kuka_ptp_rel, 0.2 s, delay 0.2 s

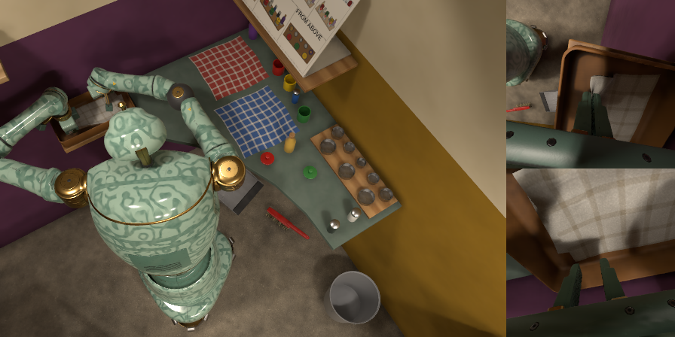R joints 115 -20 -97 55 -123 84 -149, 586 199 47, 40 17 -90, -40 92 0, 27. L joints 101 73 -76 128 132 -120 29, 437 320 40, 6 3 -100, 91 40 6, 2. Torso joints 183. Base. Camera -414 -213 1451, 40 -8 -91, -12 -99 3

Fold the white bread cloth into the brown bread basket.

R: PTP_REL {A1 -0.26, A2 -0.16, A3 -0.13, A4 -0.45, A5 0.01, A6 -0.25, A7 -0.15}
L: GRIP(1.5)
